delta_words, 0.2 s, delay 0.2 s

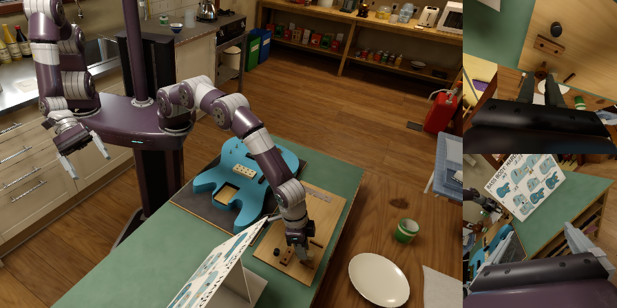R -376 595 676, 61 49 -62, -79 37 -49, 94. L 257 757 524, 33 94 -11, 31 0 95, 24. Base. Camera 1684, 4 61 79, 100 -6 0

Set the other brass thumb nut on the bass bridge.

R right 0 tipaway 0 L left 13 up 34 away 78 ccw 14 close 7 B500500500
